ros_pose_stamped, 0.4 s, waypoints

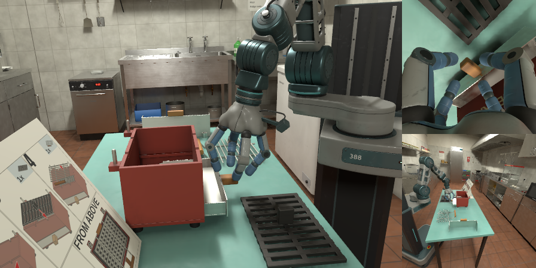R 325 -282 77, 10 -17 -98, 47 -86 20, 58, tips 0 -38 157, 38 0 157, 0 39 157, -38 0 157. Base. Camera 1006 -55 400, -86 -39 -31, -40 91 -4
pose: {position: {x: 0.3251, y: -0.2823, z: 0.0769}, orientation: {x: 0.964, y: 0.246, z: 0.029, w: 0.098}}
gripper: {position: 0.0579}
thumb: {thumb_x: 0.0000, thumb_y: -0.0381, thumb_z: 0.1572}
index: {index_x: 0.0378, index_y: 0.0000, index_z: 0.1569}
middle: {middle_x: 0.0000, middle_y: 0.0388, middle_z: 0.1574}
ring: {ring_x: -0.0377, ring_y: 0.0000, ring_z: 0.1570}
base: {forward: 0.0000, left: 0.0000, turn_left: 0.000}

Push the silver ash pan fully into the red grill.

pose: {position: {x: 0.2967, y: -0.2316, z: 0.0665}, orientation: {x: 0.969, y: 0.247, z: -0.002, w: -0.013}}
gripper: {position: 0.0580}
thumb: {thumb_x: 0.0000, thumb_y: -0.0382, thumb_z: 0.1571}
index: {index_x: 0.0387, index_y: 0.0000, index_z: 0.1568}
middle: {middle_x: 0.0000, middle_y: 0.0381, middle_z: 0.1576}
ring: {ring_x: -0.0378, ring_y: 0.0000, ring_z: 0.1569}
